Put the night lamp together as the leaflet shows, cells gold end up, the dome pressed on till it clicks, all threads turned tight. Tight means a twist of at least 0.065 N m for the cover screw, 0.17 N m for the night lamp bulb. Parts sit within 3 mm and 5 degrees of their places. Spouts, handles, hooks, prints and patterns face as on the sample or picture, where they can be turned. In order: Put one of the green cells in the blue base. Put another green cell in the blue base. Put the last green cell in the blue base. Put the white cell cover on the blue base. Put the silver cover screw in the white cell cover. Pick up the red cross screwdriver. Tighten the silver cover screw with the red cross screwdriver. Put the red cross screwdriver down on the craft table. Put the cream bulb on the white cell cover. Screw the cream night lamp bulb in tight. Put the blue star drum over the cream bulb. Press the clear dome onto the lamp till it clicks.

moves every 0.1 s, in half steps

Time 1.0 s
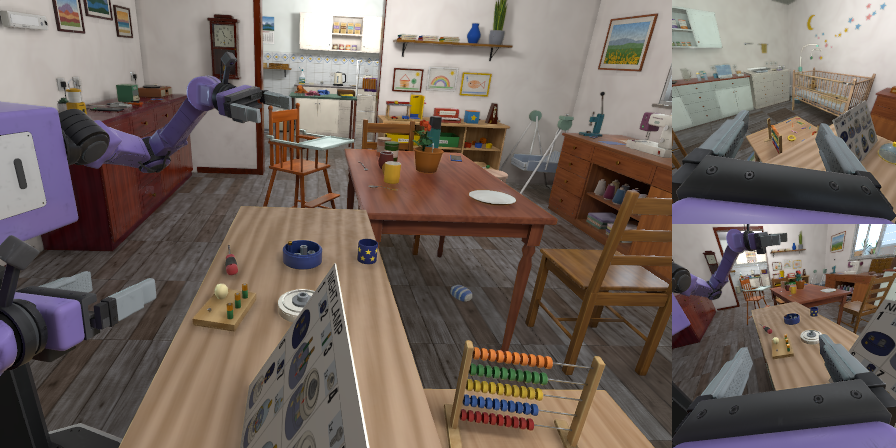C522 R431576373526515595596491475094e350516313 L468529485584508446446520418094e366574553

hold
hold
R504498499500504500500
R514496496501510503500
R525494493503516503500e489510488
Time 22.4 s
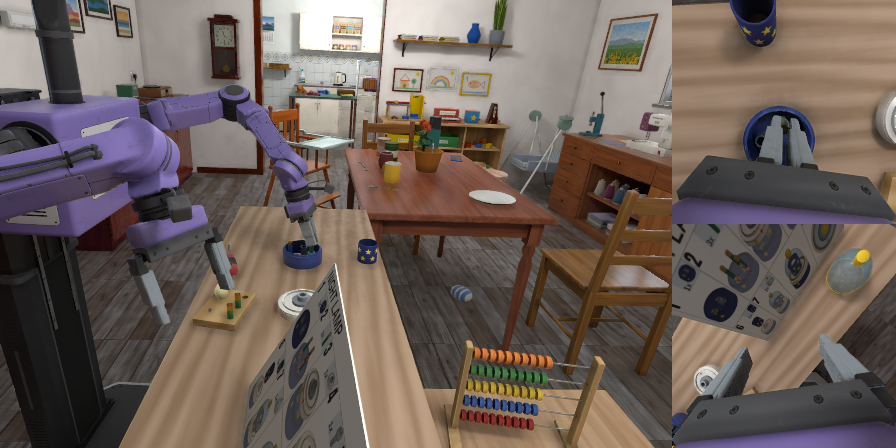C522 R455585376531594485436509424094e365549347 L489623516530595493478500402011e423537580

L500514500
L500514500
L499510502
L499506502
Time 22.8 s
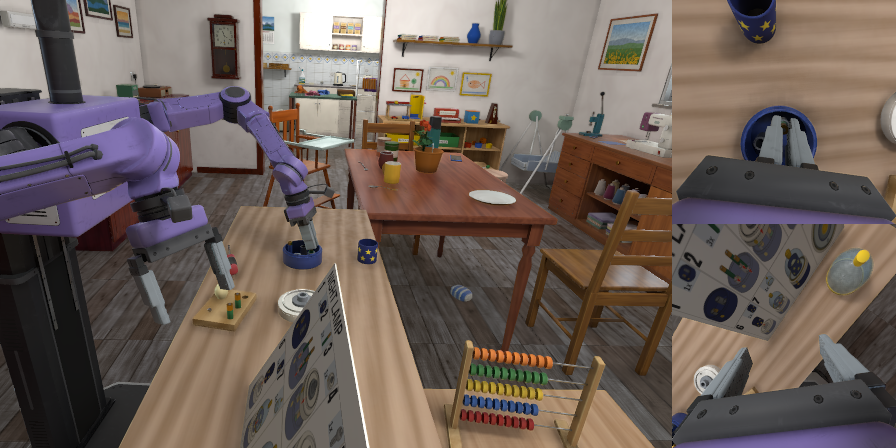C522 R455585376531594485436509424094e365549347 L489625516530595493478500402012e424538579

hold
L500502500
hold
hold
L500502500500500500510
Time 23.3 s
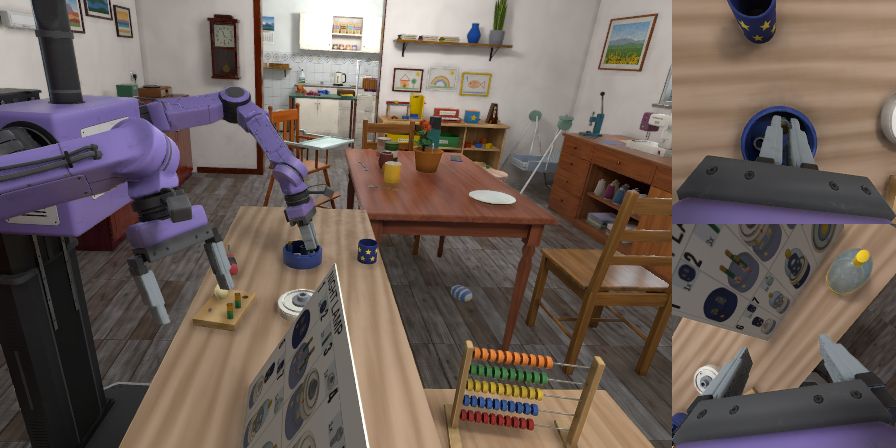C522 R455585376531594485436509424094e365549347 L489625516530595493478500402012e424538579

L500502500500500500508
hold
hold
hold
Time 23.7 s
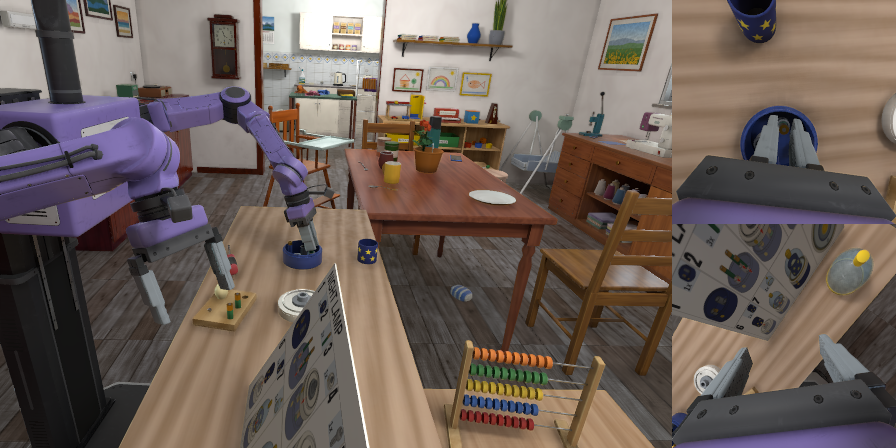C522 R455585376531594485436509424094e365549347 L489626516530595493478500402020e424538579

hold
L500496500
L498474499
L494450492500502500500
L475444459500510500500
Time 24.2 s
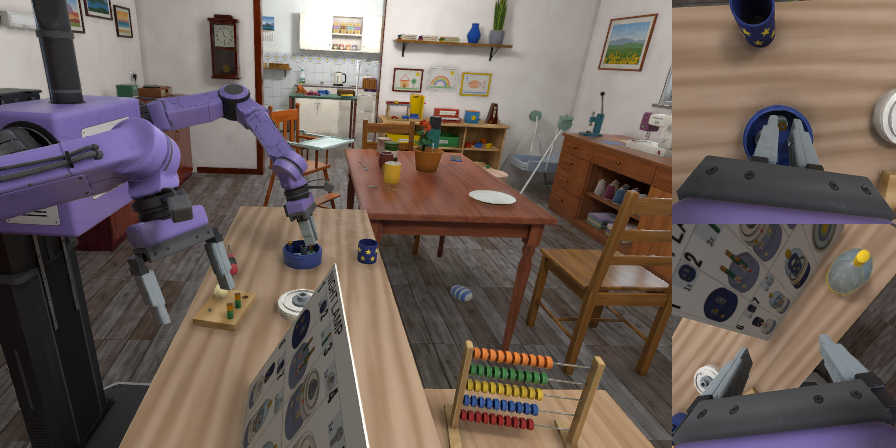C522 R455585376531594485436509424094e365549347 L488620515531595492477500403020e423536580

L455458423501520503500
L439478399501526503500
L436490390501528503514
L434500389499528502500
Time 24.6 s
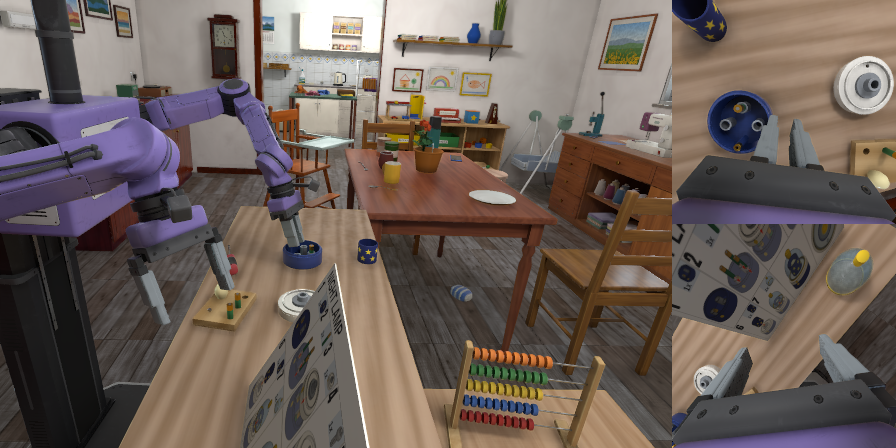C522 R455585376531594485436509424094e365549347 L479616500528595489464500407020e425532574

L434502389499528502500
L434502389500528500500
L434502389500528500500
L432502389500530500500
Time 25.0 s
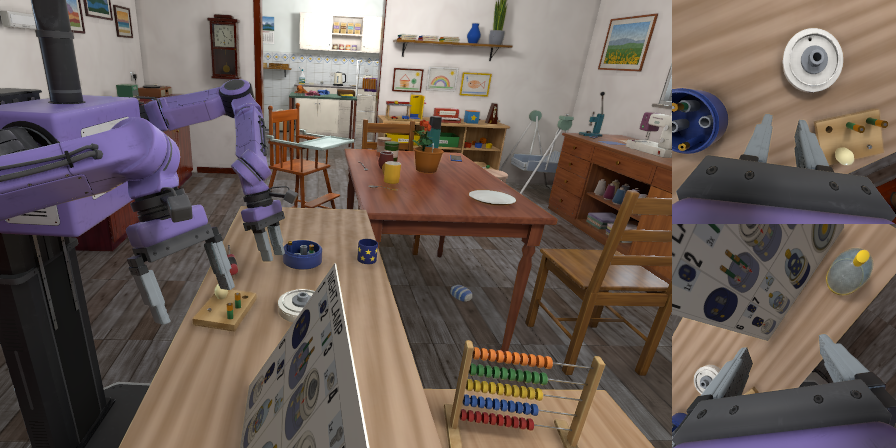C522 R455585376531594485436509424094e365549347 L466616477525595484446500416034e430532562

L434502389498530499500
L433500391498528499500
L438500397498526499500
L448500413498522499500
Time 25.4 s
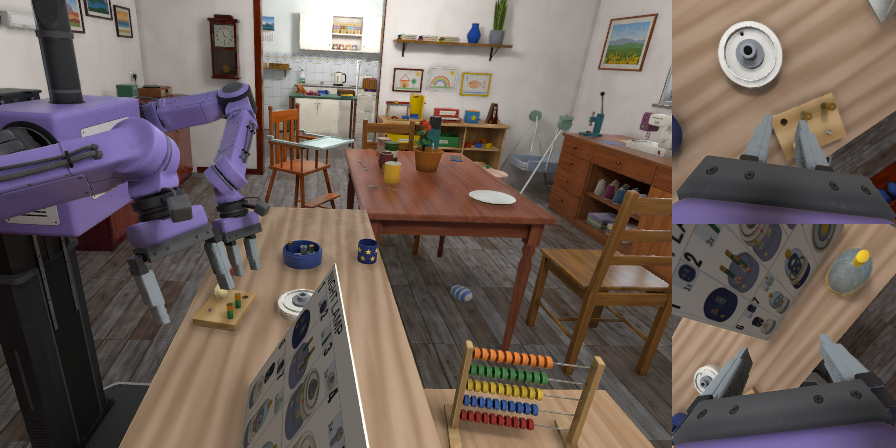C522 R455585376531594485436509424094e365549347 L454617457522595480432500427034e433533547

L461500436498518499500
L480500464
L492500487
hold
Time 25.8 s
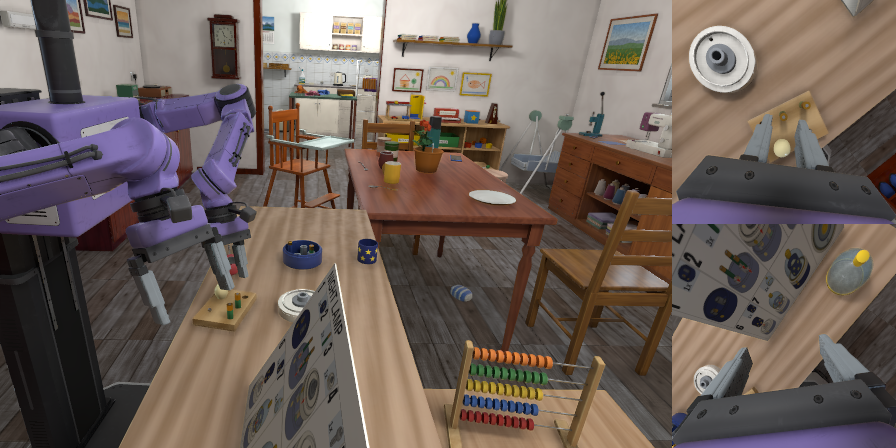C522 R455585376531594485436509424094e365549347 L450617451521595478428500431034e433533541

hold
hold
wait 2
L503520497500500500495
L509538492
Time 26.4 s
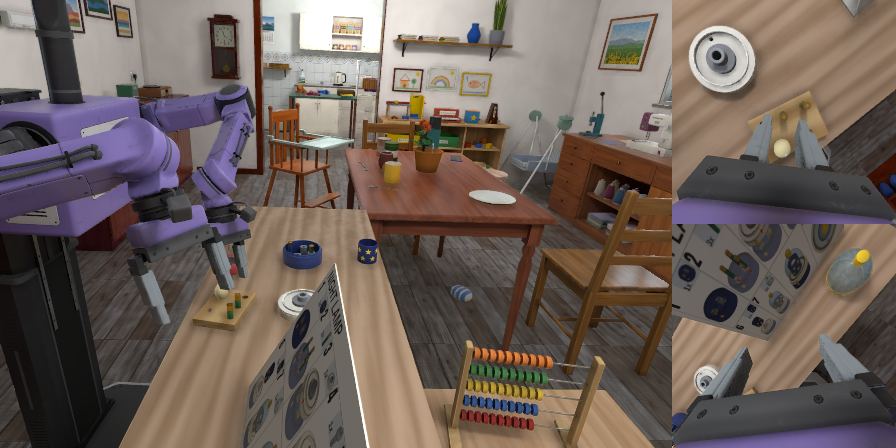C522 R455585376531594485436509424094e365549347 L450618451521595477428500431029e433534541

L512550489
L512546489
L506530494
hold
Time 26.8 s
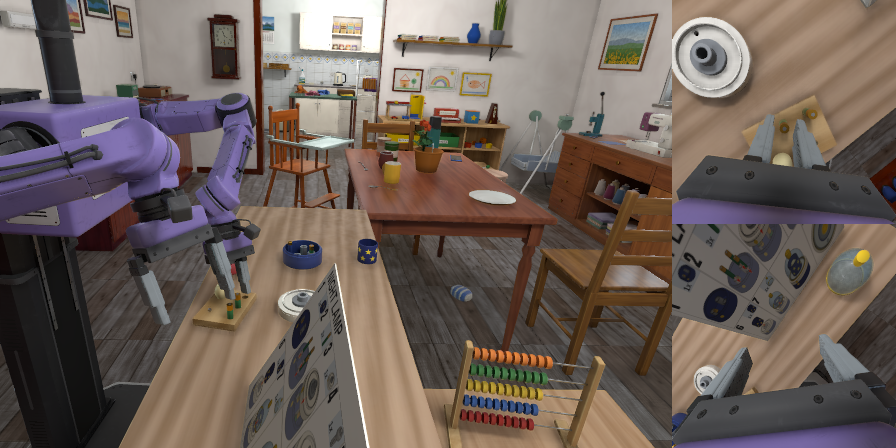C522 R455585376531594485436509424094e365549347 L452626449521595478428500431029e434539537

hold
L500500500
L500500500500500500471
hold
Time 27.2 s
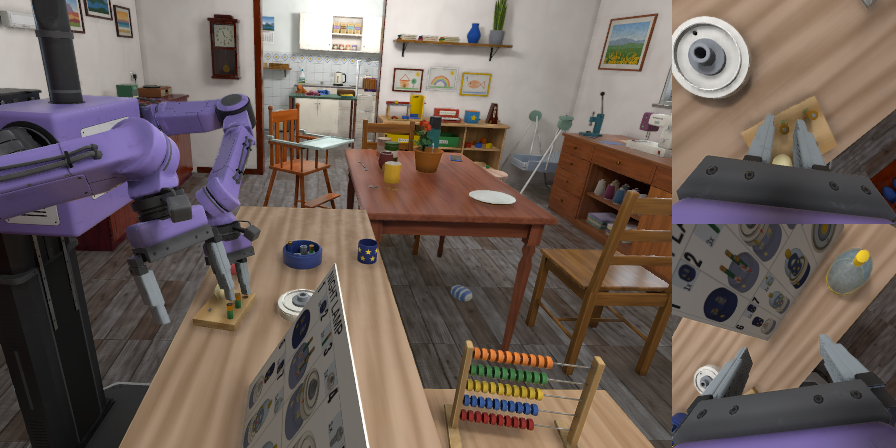C522 R455585376531594485436509424094e365549347 L452626449521595478428500431023e434540537

hold
hold
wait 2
L501472503
L505444510
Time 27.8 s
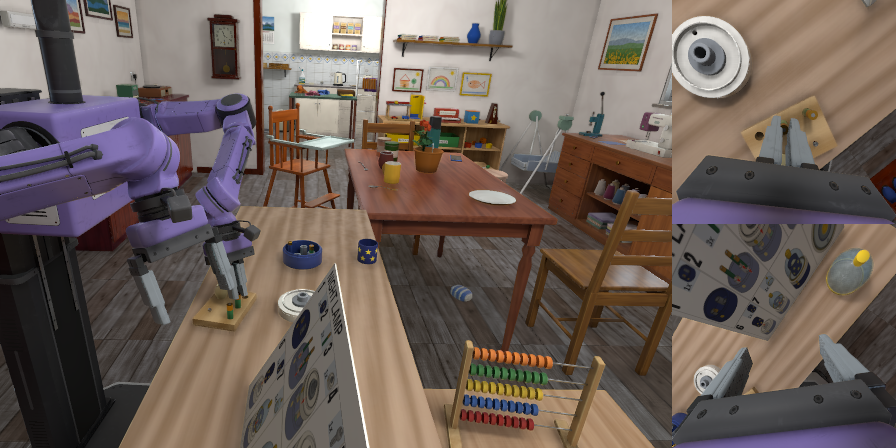C522 R455585376531594485436509424094e365549347 L452625449521595478428500431012e434539538

L520434542
L533446582
L546462608
L551474618
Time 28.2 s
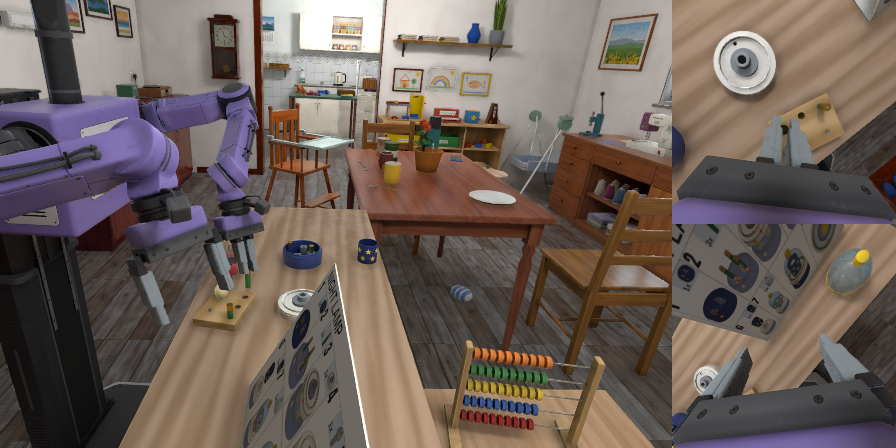C522 R455585376531594485436509424094e365549347 L457614460522595477428500431012e432533551

L554482622
L554486622
L552486623
L552486623
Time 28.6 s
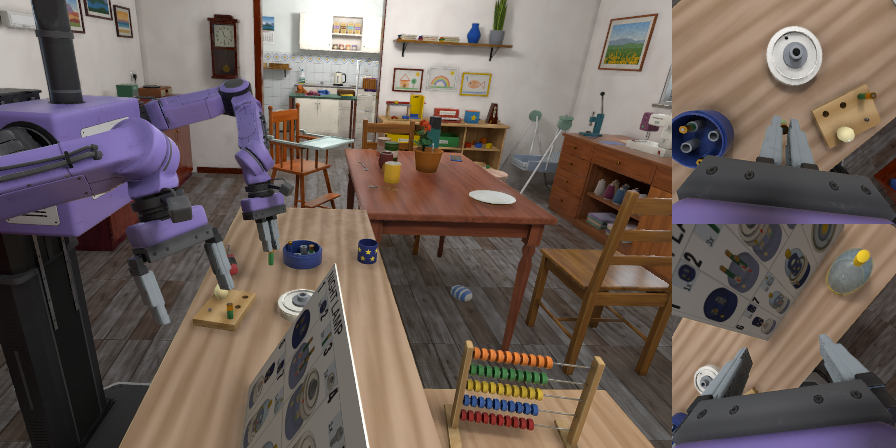C522 R455585376531594485436509424094e365549347 L467611483521595477428500431012e427531569

L553488621
L552492617
L545504604
L536518587
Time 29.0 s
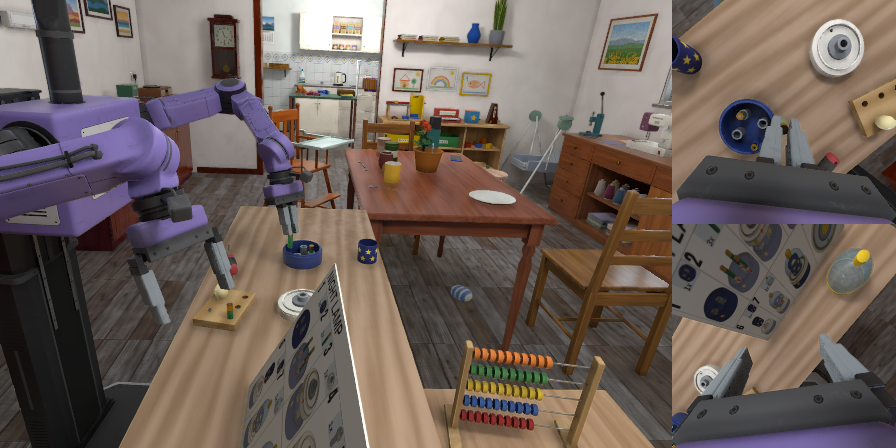C522 R455585376531594485436509424094e365549347 L475610502521595477428499431012e420532583

L523536553
L511548524
L503538505
hold
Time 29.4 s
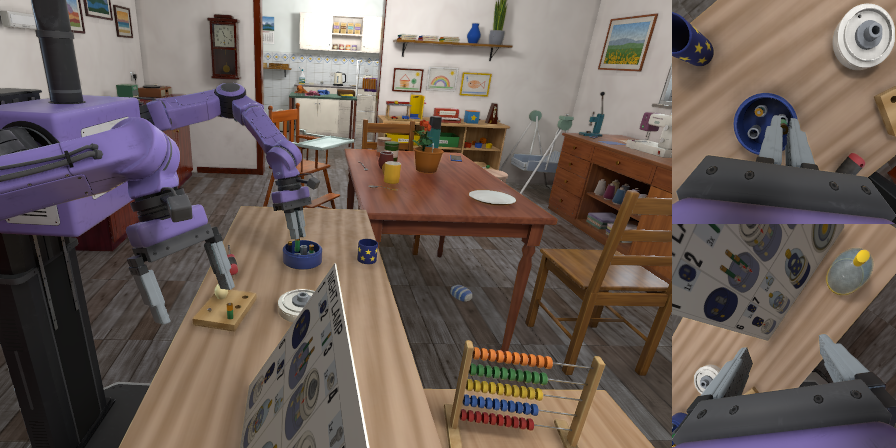C522 R455585376531594485436509424094e365549347 L479617511521595478428500431012e419536585

hold
hold
hold
hold
hold
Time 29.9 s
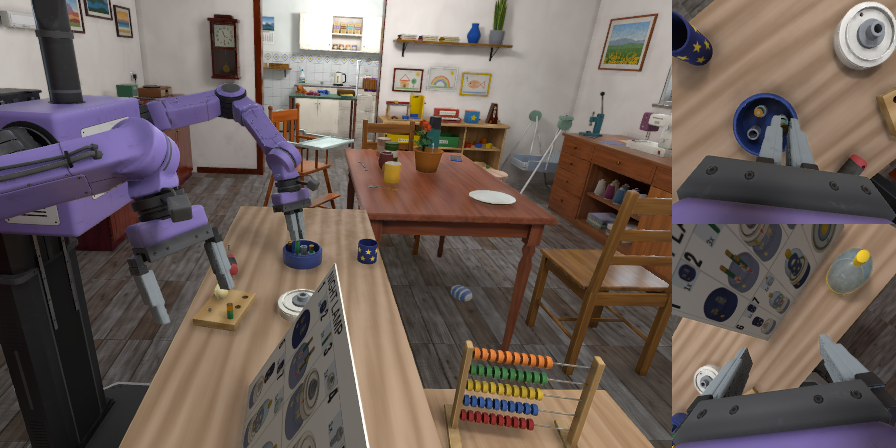C522 R455585376531594485436509424094e365549347 L479618511521595478428500431012e419536585

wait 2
L500502500
L500506500
L500510500
L500512500
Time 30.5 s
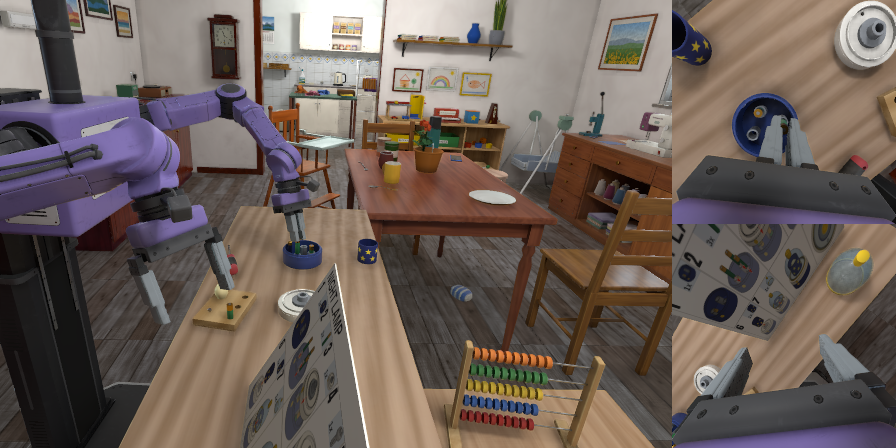C522 R455585376531594485436509424094e365549347 L479618511521595478428500431012e419536585

L500514500
L500514500
L500512500
L500512500
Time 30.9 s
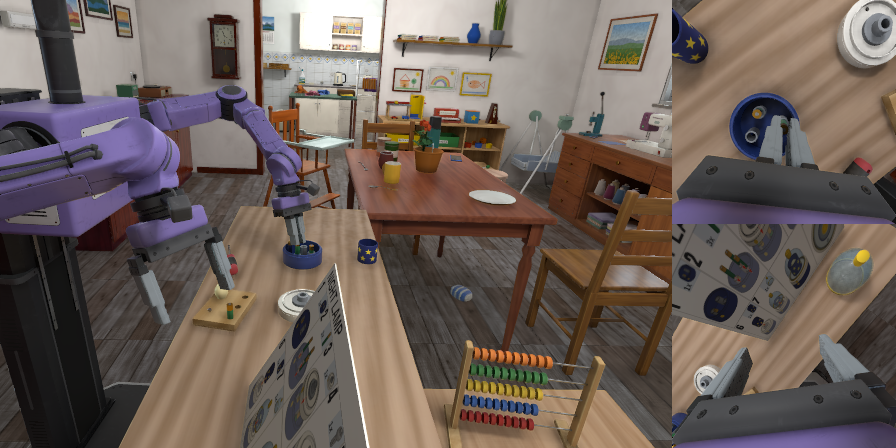C522 R455585376531594485436509424094e365549347 L479621511521595478428500431012e420538585

L500512500
L500514500
L500512500
L500512500
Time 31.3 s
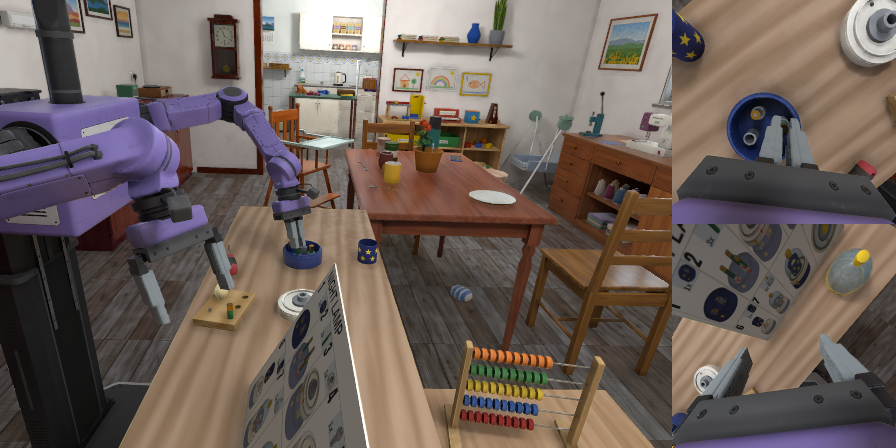C522 R455585376531594485436509424094e365549347 L479623511521595478428500431012e420539584

L500512500
L499512502
L499510502
hold
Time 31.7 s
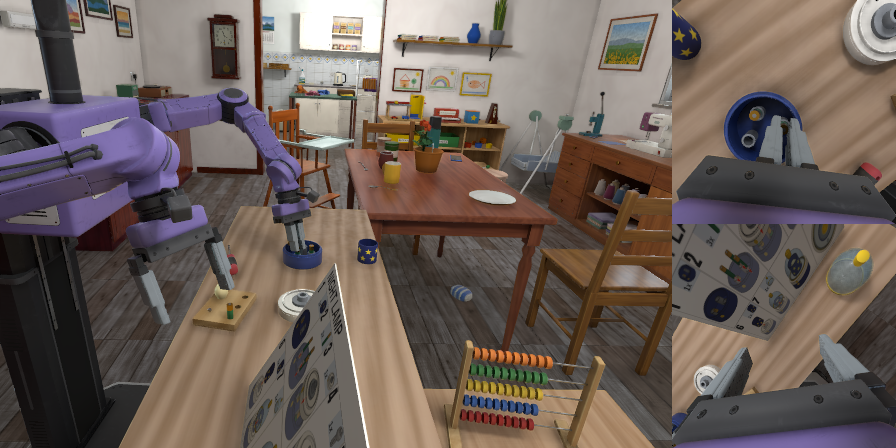C522 R455585376531594485436509424094e365549347 L479625511521595478428500431012e421540584

L500502500
hold
hold
L500502500500500500510
L500502500500500500508
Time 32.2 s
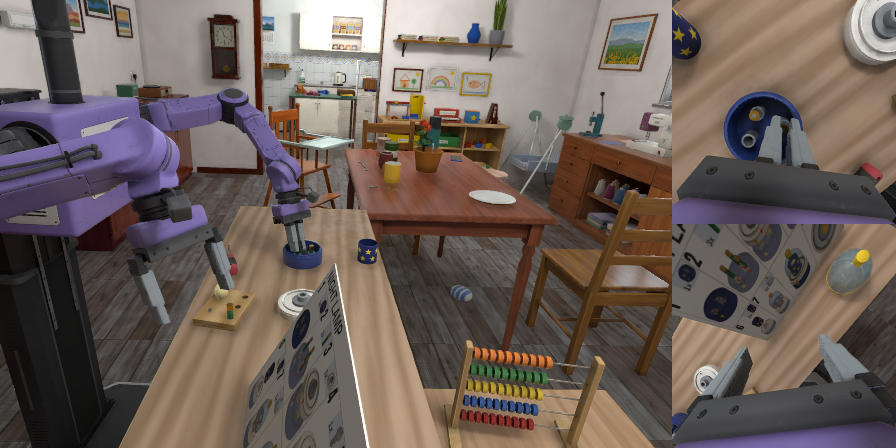C522 R455585376531594485436509424094e365549347 L479626511521595478428500431013e421540584

hold
hold
hold
hold
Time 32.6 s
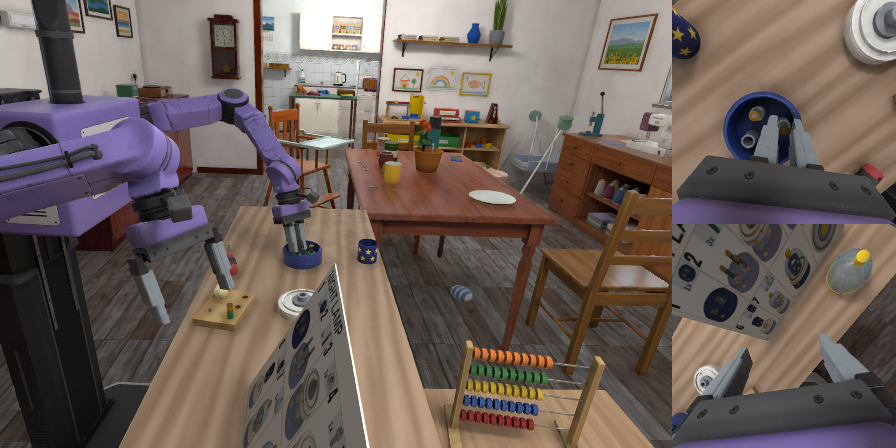C522 R455585376531594485436509424094e365549347 L479626511521595478428500431020e421540584

hold
hold
L499472497
L495446488
L481440454498496499500
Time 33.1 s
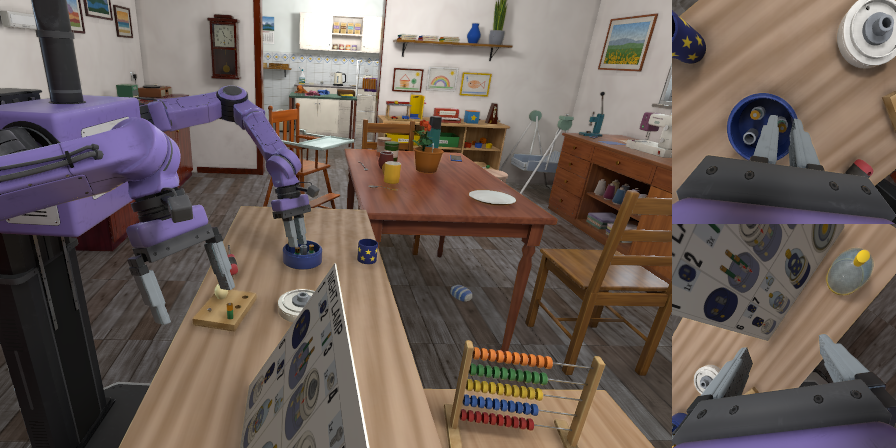C522 R455585376531594485436509424094e365549347 L479620510522595478428500430020e420538585

L463458417498494499500
L450478390499492497500
L447492381499490497514
L445498380499490497500
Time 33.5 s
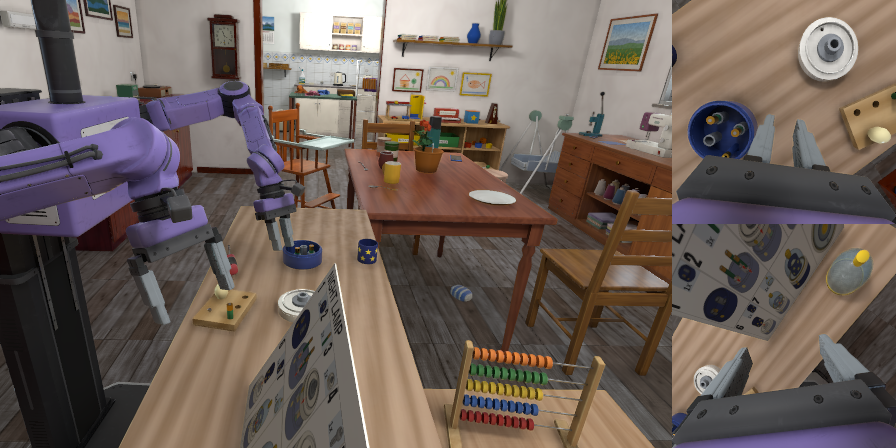C522 R455585376531594485436509424094e365549347 L470616490524595478432500426034e425534576

L446500383499490497500
L444500382499492497500
L446502383498490499500
L447502381496490499500
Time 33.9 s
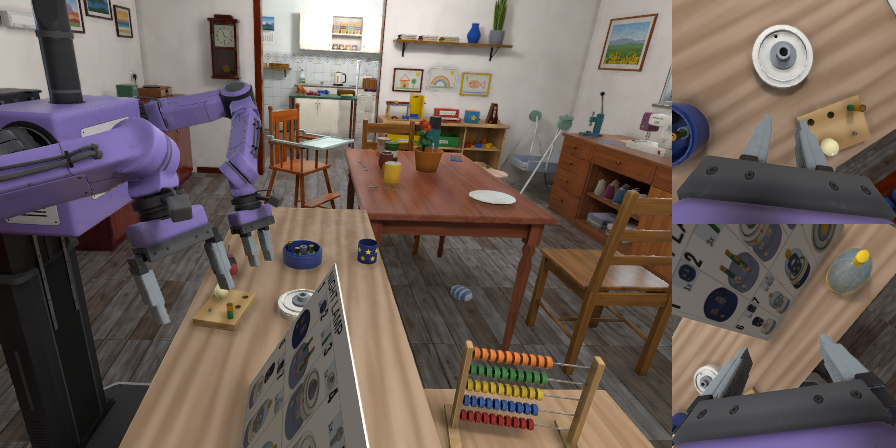C522 R455585376531594485436509424094e365549347 L461616469526594479437500422034e431533559

L447502381497490497500
L446500383497492497500
L447500387499492497500
L456500407498492499500
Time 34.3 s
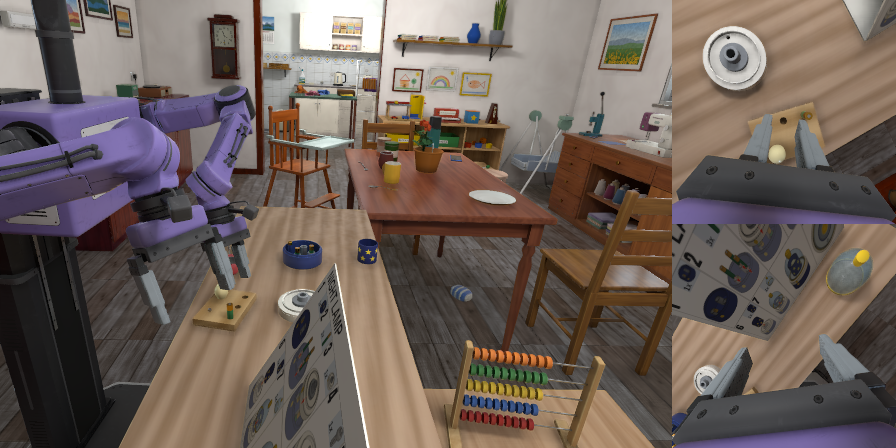C522 R455585376531594485436509424094e365549347 L452617450529594480441500419034e433534539

L468500429
L483500461498498499500
hold
L498500499498500499500
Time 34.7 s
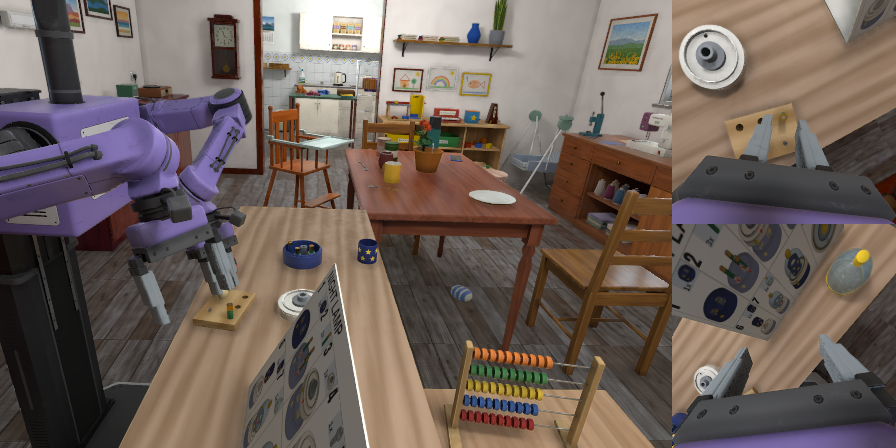C522 R455585376531594485436509424094e365549347 L448617440529593480443500418034e432535530

hold
hold
hold
hold
L508520496500500500494
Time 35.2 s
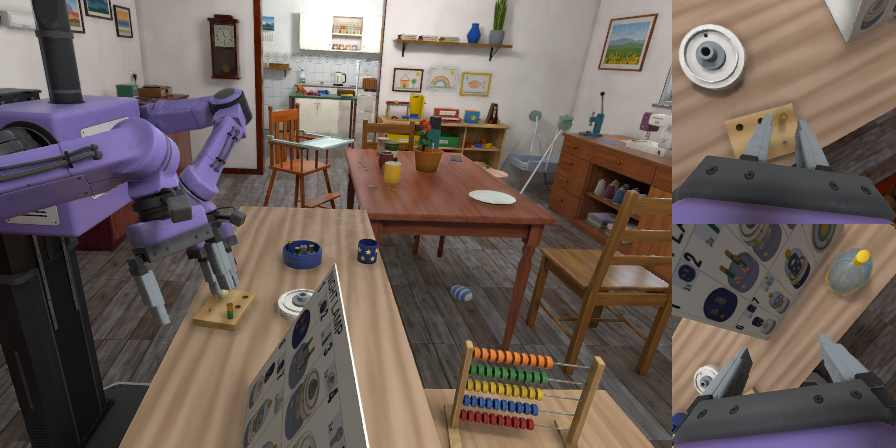C522 R455585376531594485436509424094e365549347 L448617440529593479443500418034e432535530

L513538493
L514550490
L516546490
L508530494
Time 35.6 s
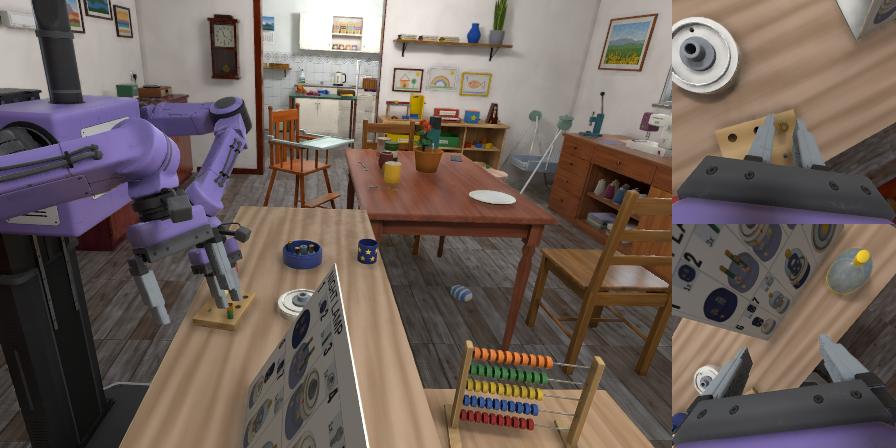C522 R455585376531594485436509424094e365549347 L450625438529593479443500418028e433540527

hold
L500502500
hold
L500500500500500500472
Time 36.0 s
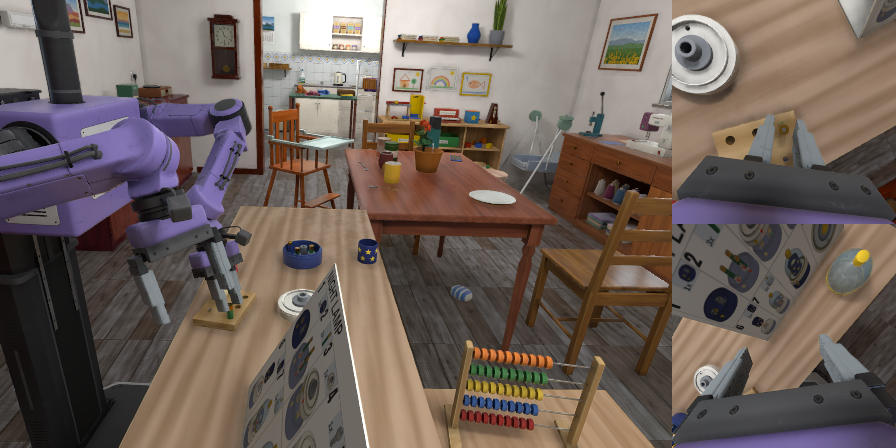C522 R455585376531594485436509424094e365549347 L450626438529593479443500418028e433542527

hold
hold
hold
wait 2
L501472503
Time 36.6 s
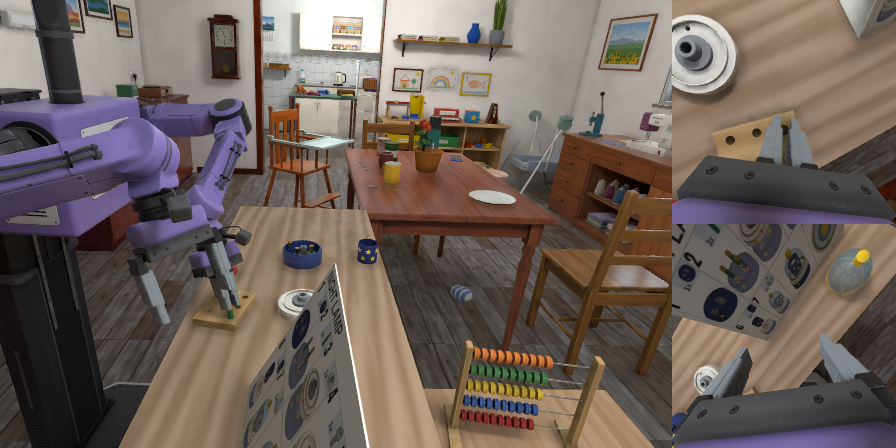C522 R455585376531594485436509424094e365549347 L450626438529593479443500418012e433542527

L505446510500496500500
L517436545501484503500
L531448583501472504500
L542464614503462505500
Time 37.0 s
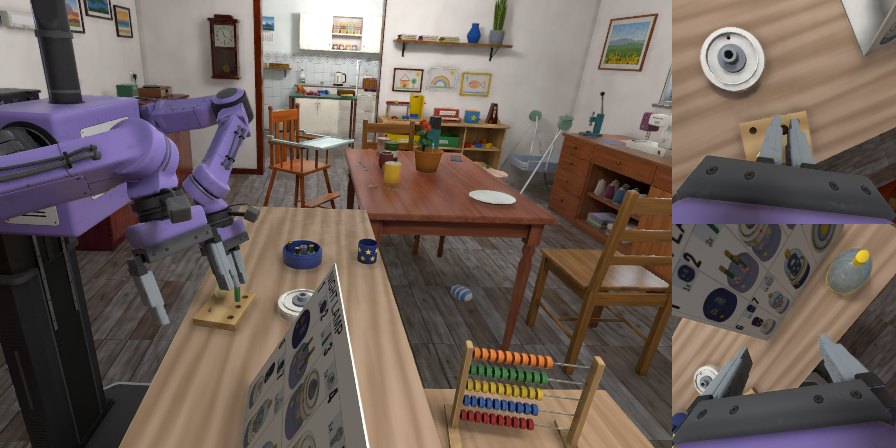C522 R455585376531594485436509424094e365549347 L454616448530594483453499412012e433535534

L546478623503458505500
L546486627503456505500
L546490627503456505500
L548490628503456503500
